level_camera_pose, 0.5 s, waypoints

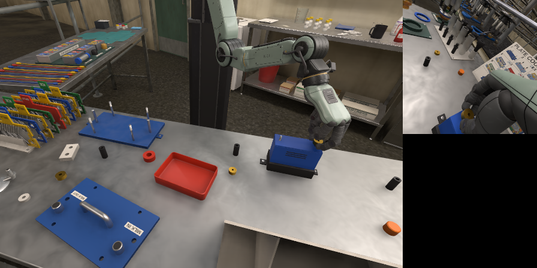R 360 383 469, 0 100 0, 36 0 -93, 16, tips 19 37 148, 31 71 150, 8 73 150, -13 52 67. Camera 518, 1 62 79, 100 -2 0
R590596367500600500536500407016t500500500i500500500m500500500r500500500

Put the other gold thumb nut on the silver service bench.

R590591367500600501536501407001t502515496i498492497m500492497r500500501
